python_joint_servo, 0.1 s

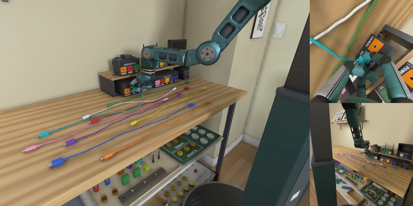R joints -38 25 68 -2 -89 21, 531 306 37, 67 21 -71, 68 21 70, 24, tips 0 29 106, 13 8 152, -14 8 152. Torso joints 769. Base. Camera -310 623 370, 81 -41 -42, -45 -89 1
arm.servo_j([-0.669, 0.442, 1.188, -0.027, -1.556, 0.374])
arm.gripper.move(0.024)
arm.move_thumb(0.000, 0.029, 0.106)
arm.move_index(0.013, 0.008, 0.152)
arm.move_middle(-0.014, 0.008, 0.152)
torso.move(0.769)
base.move(0.000, 0.000, 0.000)

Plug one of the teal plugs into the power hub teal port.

arm.servo_j([-0.666, 0.452, 1.169, -0.027, -1.544, 0.372])
arm.gripper.move(0.009)
arm.move_index(-0.004, -0.002, 0.142)
arm.move_middle(0.003, -0.002, 0.142)
